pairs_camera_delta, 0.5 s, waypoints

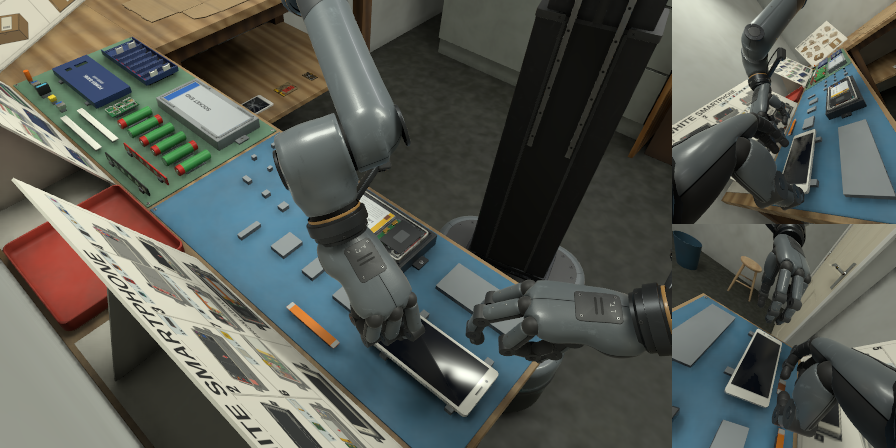R 52 119 628, 0 67 74, 58 60 -55, 7, tips 17 29 107, 25 61 109, 6 44 72, -13 41 64. L 197 129 588, -33 58 75, 91 39 10, 60, tips 17 -8 124, 27 -84 125, 6 -85 124, -13 -41 67. Camera 604, -1 -67 -74

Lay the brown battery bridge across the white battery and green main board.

R: position x=+20 y=-103 z=+95 rotation rx=+0.0 ry=-0.3 rz=-0.4 grip=-1 thumb thumb_x=+0 thumb_y=+1 thumb_z=+0 index index_x=+0 index_y=-1 index_z=-1 middle middle_x=+0 middle_y=+0 middle_z=+1 ring ring_x=+0 ring_y=+0 ring_z=+1 | L: position x=+0 y=+0 z=+0 rotation rx=-0.1 ry=+0.0 rz=+0.0 grip=+1 thumb thumb_x=+0 thumb_y=+1 thumb_z=+0 index index_x=+0 index_y=+0 index_z=+0 middle middle_x=+0 middle_y=+0 middle_z=+0 ring ring_x=+0 ring_y=+0 ring_z=+0
